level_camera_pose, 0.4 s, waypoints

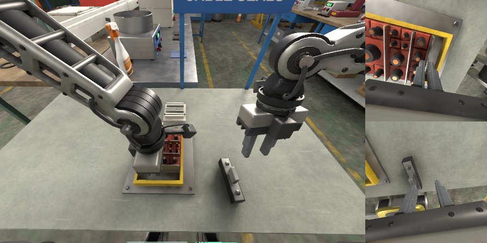R 180 284 154, 3 97 -24, 99 0 12, 38. L -68 349 146, 0 100 0, -1 0 -100, 7. Base. Head 0 49. Camera 420, 0 75 66, 100 0 0
R545571289503597476599500512038 L483587287500600500499500400007 B500500500 E500500

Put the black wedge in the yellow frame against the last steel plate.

R544571289503597477599500512038 L483580287500600500499500400008 B499500500
